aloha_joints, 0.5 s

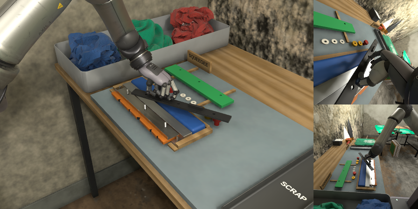R joints 133 4 25 104 -79 -58 136, 507 -125 80, 1 0 -100, 46 -89 1, 23, tips 13 15 91, 14 63 92, 6 38 53, -8 36 47. Torso joints 747. Base. Camera 85 -756 582, 44 69 -57, 83 -55 -3
[2.321, 0.076, 0.433, 1.813, -1.371, -1.018, 2.378, 0.28, 0.013, 0.015, 0.091, 0.014, 0.063, 0.092, 0.006, 0.038, 0.053, -0.008, 0.036, 0.047, 0.747, 0.000, 0.000, 0.000]

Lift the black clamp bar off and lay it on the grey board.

[2.413, 0.400, 0.127, 1.866, -1.936, -0.497, 1.946, 0.10, 0.014, 0.031, 0.086, 0.016, 0.046, 0.085, 0.006, 0.038, 0.053, -0.008, 0.036, 0.047, 0.747, 0.000, 0.000, 0.000]
